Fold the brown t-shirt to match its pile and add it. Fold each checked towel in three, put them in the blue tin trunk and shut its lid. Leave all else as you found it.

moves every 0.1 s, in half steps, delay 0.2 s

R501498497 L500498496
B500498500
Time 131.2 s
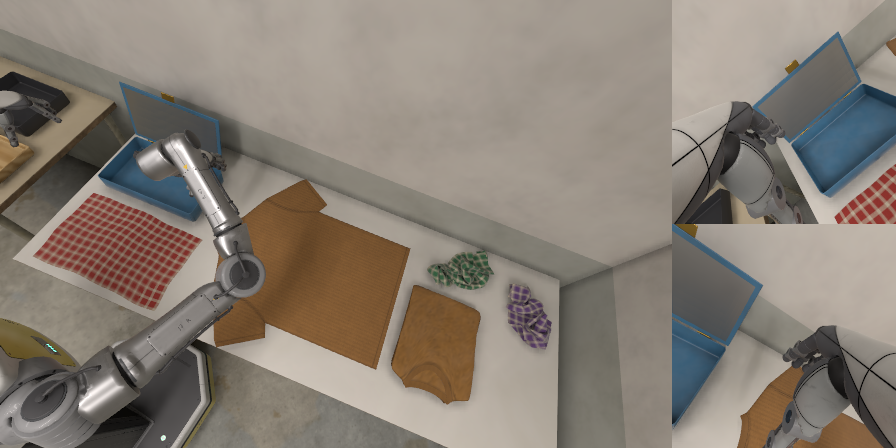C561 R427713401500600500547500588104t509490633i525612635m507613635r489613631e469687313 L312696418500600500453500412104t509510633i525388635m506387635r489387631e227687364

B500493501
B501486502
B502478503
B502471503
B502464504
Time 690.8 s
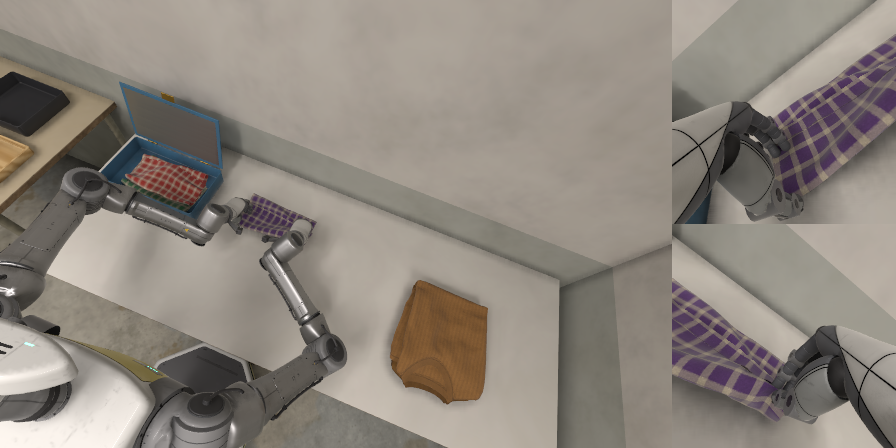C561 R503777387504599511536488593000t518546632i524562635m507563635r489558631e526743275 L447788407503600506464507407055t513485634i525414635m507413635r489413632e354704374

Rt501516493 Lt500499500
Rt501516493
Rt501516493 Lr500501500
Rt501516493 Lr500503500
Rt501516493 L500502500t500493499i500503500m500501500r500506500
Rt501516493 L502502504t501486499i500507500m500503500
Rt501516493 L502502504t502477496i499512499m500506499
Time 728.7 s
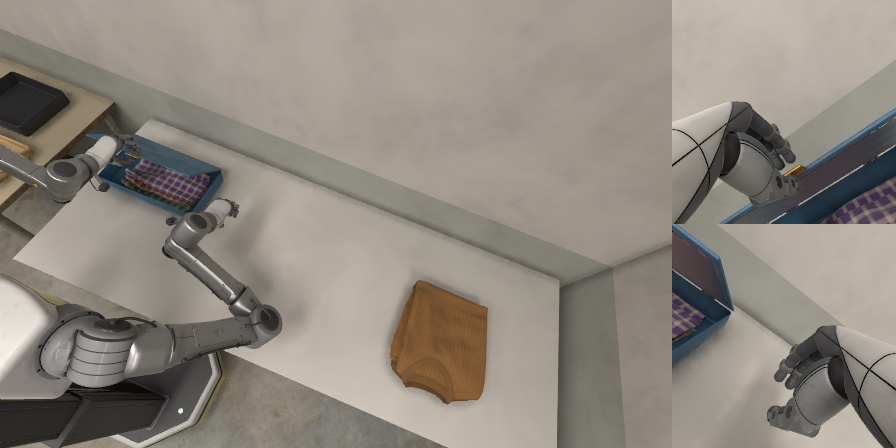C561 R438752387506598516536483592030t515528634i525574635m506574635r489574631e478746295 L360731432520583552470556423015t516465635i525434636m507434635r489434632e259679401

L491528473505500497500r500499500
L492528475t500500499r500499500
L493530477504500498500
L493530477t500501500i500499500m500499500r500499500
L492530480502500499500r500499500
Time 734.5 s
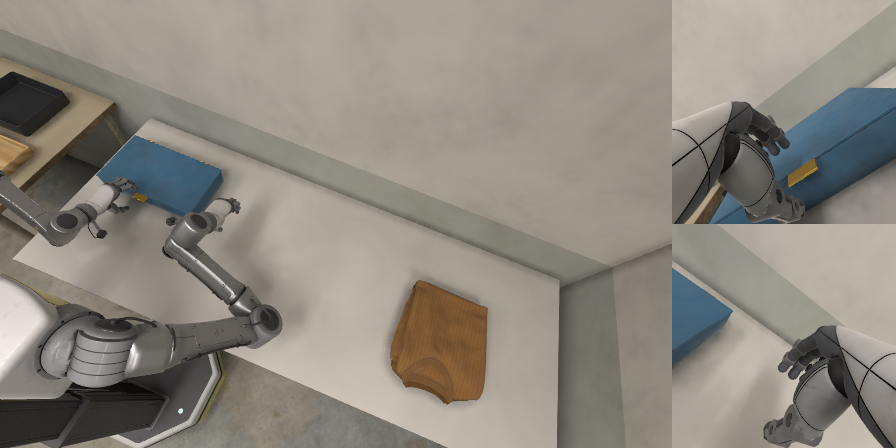C561 R438752387506599516536483592063t512512634i525591635m506591635r489591631e478746295 L349767410519585549470553421063t512489634i525410635m506410635r489409631e257706396

B456500500
B459500500
B470500500
hold
hold
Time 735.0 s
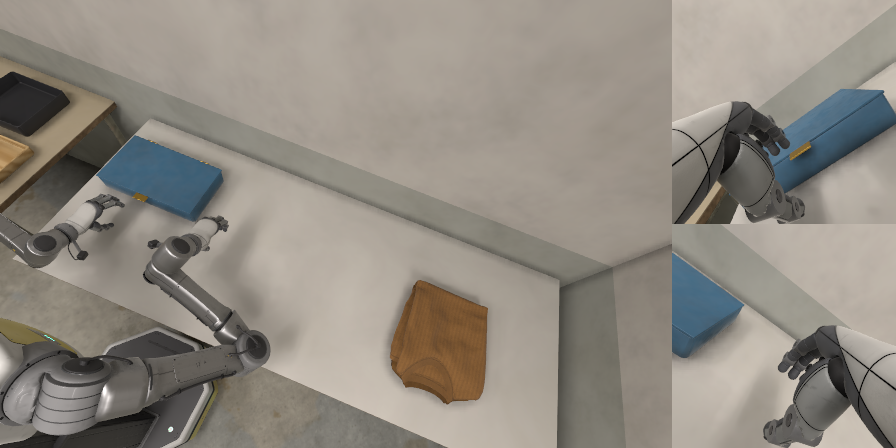C561 R430751367506598517536482592063t512512634i525591635m506591635r489591631e472746278 L341766389520584550470554421063t512489634i525410635m506410635r489409631e250706379

hold
hold
hold
hold
hold
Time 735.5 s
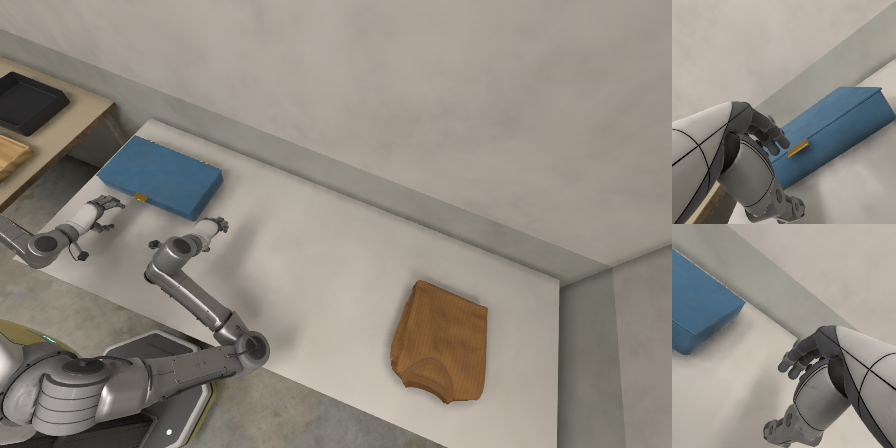C561 R431753368506599516536483592063t512512634i525591635m506591635r489591631e471746276 L342768390519585549470553421063t512489634i525410635m506410635r489409631e250706377

hold
hold
hold
hold
hold
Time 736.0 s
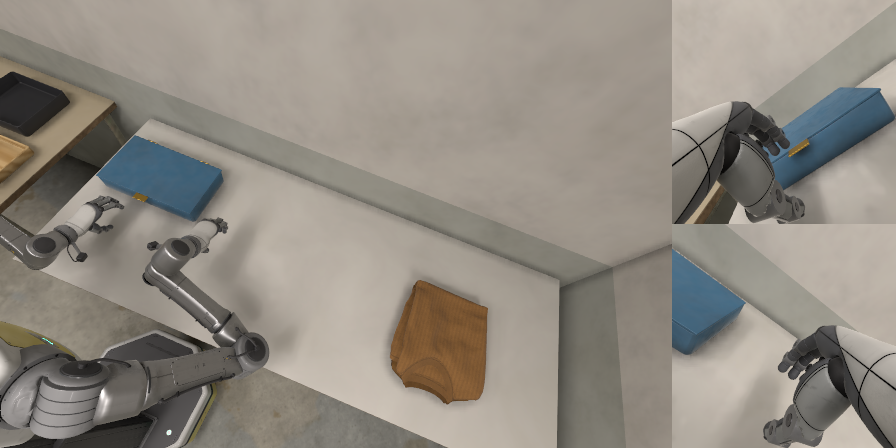C561 R430752367506599516536483592063t512512634i525591635m506591635r489591631e471746275 L342767390519585549470553421063t512489634i525410635m506410635r489409631e249706376

hold
hold
hold
hold
hold
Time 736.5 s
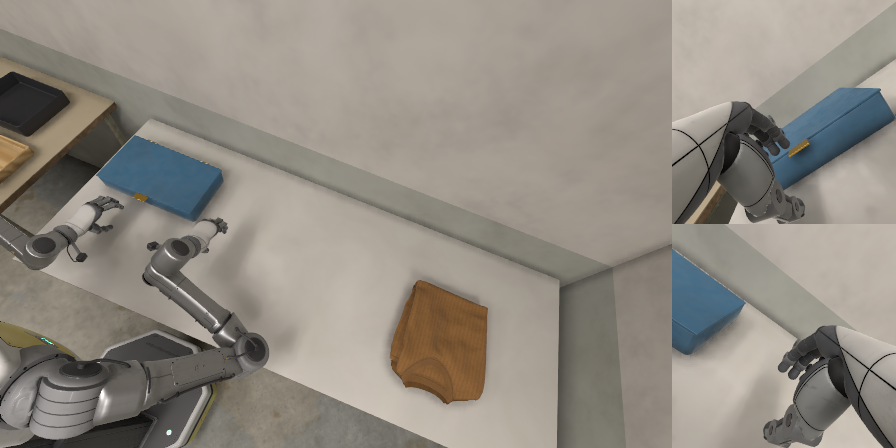C561 R430752367506598516536483592063t512512634i525591635m506591635r489591631e471746275 L341767390519585549470553421063t512489634i525410635m506410635r489409631e249706376

hold
hold
hold
hold
hold
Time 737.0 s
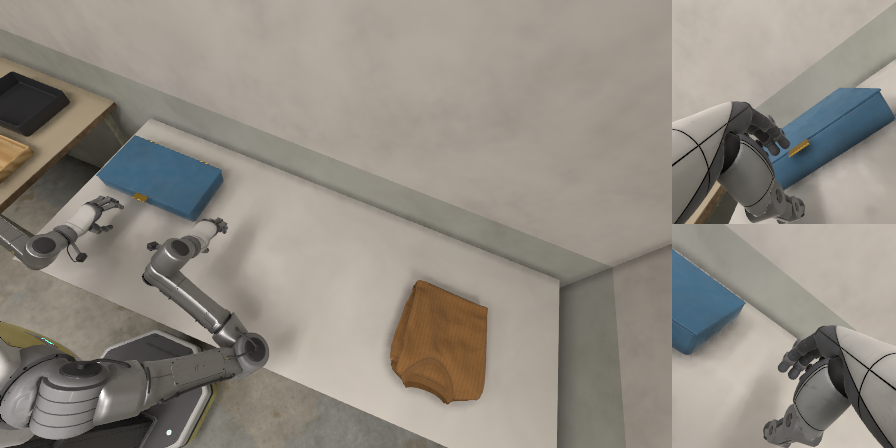C561 R430752367506598516536483592063t512512634i525591635m506591635r489591631e471746275 L341767390519585549470553421063t512489634i525410635m506410635r489409631e249706376

done
